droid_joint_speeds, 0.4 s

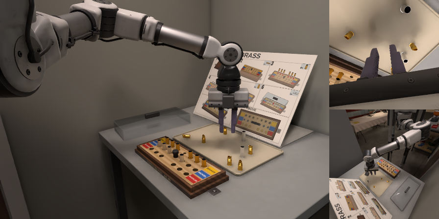R joints -27 102 109 95 79 71 -84, 751 -164 71, -1 0 -100, 34 -94 0, 22. Torso joints 665. Base. Camera 73 -390 374, 79 52 -32, 53 -84 -6

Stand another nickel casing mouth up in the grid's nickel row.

[0.37, -0.17, 0.02, -0.74, -0.06, 0.10, 0.35, 0.80, 0.000, 0.000, 0.000, 0.000]
